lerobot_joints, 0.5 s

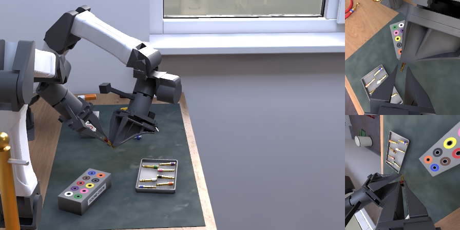R joints 71 -2 117 46 125 -41, 269 -61 120, 63 7 -78, -74 -26 -62, 8. L joints 37 37 75 71 50 60, 294 -52 100, -41 -49 -77, -47 84 -29, 22. Camera 135 -1302 767, 22 88 -43, 97 -24 1
{"right_j1.pos": 71.2, "right_j2.pos": -1.7, "right_j3.pos": 116.8, "right_j4.pos": 45.7, "right_j5.pos": 124.6, "right_j6.pos": -41.4, "right_grip.pos": 10, "left_j1.pos": 37.3, "left_j2.pos": 36.8, "left_j3.pos": 74.8, "left_j4.pos": 70.6, "left_j5.pos": 50.3, "left_j6.pos": 60.1, "left_grip.pos": 29}

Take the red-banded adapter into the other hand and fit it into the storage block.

{"right_j1.pos": 71.4, "right_j2.pos": -3.4, "right_j3.pos": 113.8, "right_j4.pos": 52.6, "right_j5.pos": 122.0, "right_j6.pos": -38.9, "right_grip.pos": 4, "left_j1.pos": 35.5, "left_j2.pos": 35.4, "left_j3.pos": 73.6, "left_j4.pos": 73.8, "left_j5.pos": 51.7, "left_j6.pos": 54.7, "left_grip.pos": 29}
